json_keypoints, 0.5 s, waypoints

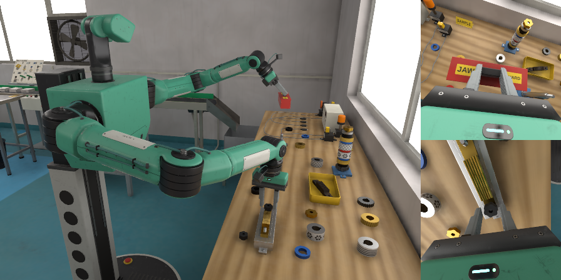R 657 -25 890, 0 0 -100, -98 18 0, 35. L 675 546 1166, 68 8 -73, 11 -99 0, 35. Base. Camera 694 -945 1467, -24 91 -35, 97 25 -1
{"right": {"points": [656.4, -25.5, 1010.3, 684.1, -30.5, 890.4, 629.5, -20.5, 890.2]}, "left": {"points": [593.6, 536.7, 1253.6, 678.3, 518.5, 1166.1, 672.0, 573.2, 1166.0]}, "base": [0.0, 0.0, 0.000]}

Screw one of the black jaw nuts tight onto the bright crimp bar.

{"right": {"points": [656.5, -25.9, 1010.3, 678.2, -6.2, 890.4, 636.0, -44.7, 890.1]}, "left": {"points": [594.0, 537.1, 1253.2, 678.3, 523.9, 1165.9, 673.1, 568.8, 1165.8]}, "base": [0.0, -0.2, 0.000]}
